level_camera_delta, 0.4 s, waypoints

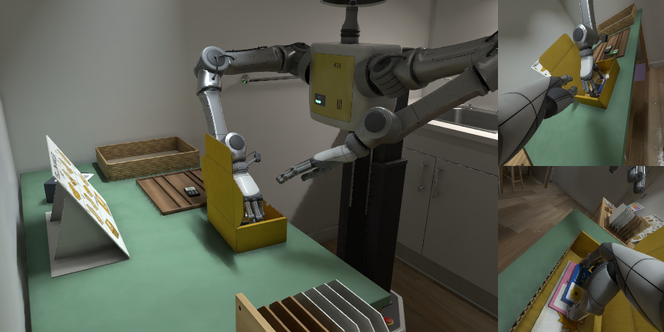R 6 561 1122, 0 100 0, 42 0 -91, 90, tips 10 -1 133, 25 105 137, 7 105 136, -11 105 131. L 189 418 997, -10 99 1, 96 10 -28, 40, tips 30 -104 101, 29 -155 105, 5 -166 110, -19 -156 105. Base. Camera 1396, 0 33 95, 100 0 0

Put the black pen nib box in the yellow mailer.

R501479501500500500506t499497500i500507498r500501500 L500500500500500500499t500500500i500500500m500500501 B500500500
